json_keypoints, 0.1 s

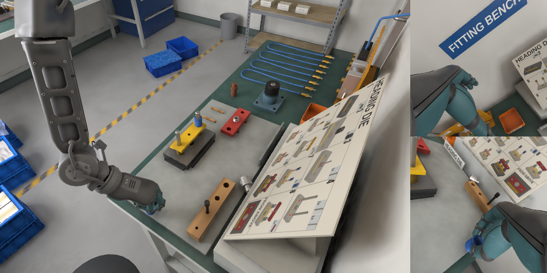R 263 -648 65, 0 -1 -100, 87 50 -1, 18, tips 15 30 124, 23 63 125, 6 63 126, -10 42 57. L 457 -57 496, 0 0 -100, -100 0 0, 96, tips 15 12 123, 21 -106 124, 4 -106 125, -13 -107 122. Camera 571 -803 658, -39 55 -74, 83 56 -3
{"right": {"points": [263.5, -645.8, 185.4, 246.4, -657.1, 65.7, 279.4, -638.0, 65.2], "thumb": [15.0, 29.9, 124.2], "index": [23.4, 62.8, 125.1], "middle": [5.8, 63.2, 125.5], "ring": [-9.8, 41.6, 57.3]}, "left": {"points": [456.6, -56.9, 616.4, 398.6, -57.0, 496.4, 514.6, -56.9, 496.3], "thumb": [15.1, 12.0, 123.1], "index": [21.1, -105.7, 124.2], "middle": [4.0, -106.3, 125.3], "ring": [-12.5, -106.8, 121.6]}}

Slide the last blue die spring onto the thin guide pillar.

{"right": {"points": [257.1, -618.6, 219.2, 246.7, -626.5, 99.4, 266.3, -614.2, 99.1], "thumb": [15.7, 44.3, 120.2], "index": [22.4, 56.3, 123.2], "middle": [5.7, 56.3, 122.9], "ring": [-9.8, 42.1, 56.3]}, "left": {"points": [456.4, -57.1, 616.5, 398.3, -57.1, 496.6, 514.3, -57.0, 496.5]}}
